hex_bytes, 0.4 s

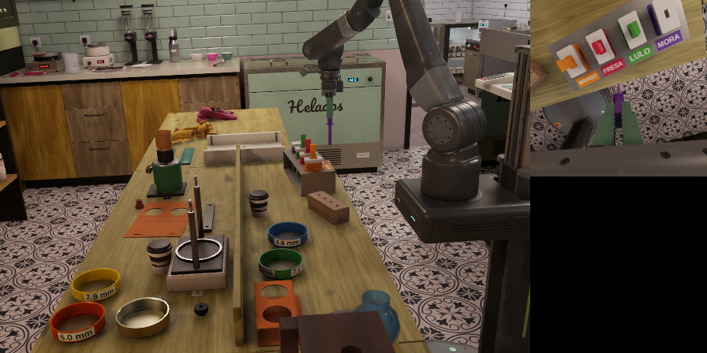R 203 410 1738, 0 100 -1, 18 1 98, 7. Base. Camera 657, -1 34 94, 100 4 0

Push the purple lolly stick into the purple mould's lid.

B55B487F17EE8024DFFFC800800800
